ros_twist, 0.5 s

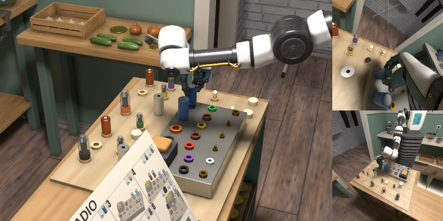R 523 -418 125, -1 0 -100, -69 -72 0, 25, tips 14 26 124, 24 67 125, 5 66 125, -10 43 56, -22 42 51. Base. Camera 636 896 882, -2 -84 -53, -100 3 0

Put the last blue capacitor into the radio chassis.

twist: {linear: {x: 0.000, y: -0.001, z: 0.000}, angular: {x: 0.01, y: -0.01, z: 1.19}}
gripper: {position: 0.035}
thumb: {thumb_x: -0.002, thumb_y: -0.015, thumb_z: 0.001}
index: {index_x: 0.000, index_y: 0.013, index_z: 0.001}
middle: {middle_x: 0.000, middle_y: 0.013, middle_z: 0.001}
ring: {ring_x: 0.000, ring_y: -0.004, ring_z: 0.005}
little: {little_x: 0.000, little_y: -0.002, little_z: 0.004}
cmd_vel: {linear: {x: 0.001, y: 0.000}, angular: {z: 0.000}}
